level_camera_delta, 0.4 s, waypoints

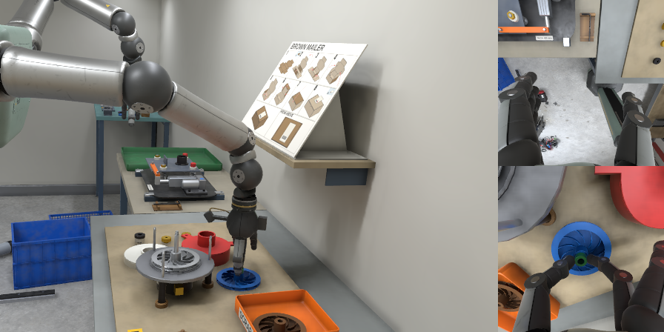R 17 519 1107, 0 100 0, 13 0 99, 16, tips 0 -18 145, 23 102 129, 0 16 147, -23 102 129. L -376 260 1629, 0 100 0, 24 0 -97, 126, tips 0 76 145, 23 -74 147, 0 -74 147, -23 -74 147. Base. Camera 572, 2 23 97, 100 -8 0

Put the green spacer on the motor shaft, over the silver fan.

R500500500500500500484t500510496i500494505m500484493r500494505 L500500500500500500500 B500500500
